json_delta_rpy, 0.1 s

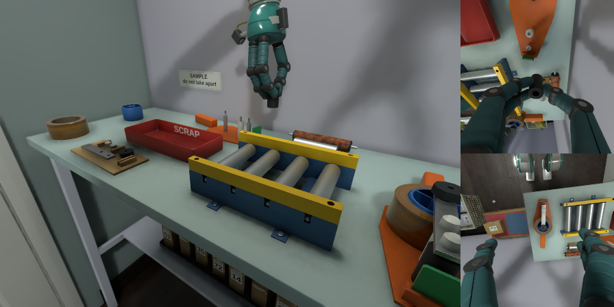R 408 -33 268, 0 0 -100, 0 100 0, 126, tips 0 -75 146, 12 74 147, -12 74 147. L 579 264 121, -3 -23 -97, 99 -13 0, 12, tips 0 15 145, 12 -14 146, -12 -15 146. Base. Camera 165 56 191, 72 55 -42, 61 -79 0

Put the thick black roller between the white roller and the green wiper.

{"left": {"position": {"x": -3.7, "y": 13.6, "z": -5.5}, "rotation": {"roll": -0.6, "pitch": -0.1, "yaw": -3.3}, "grip": 0.00}}
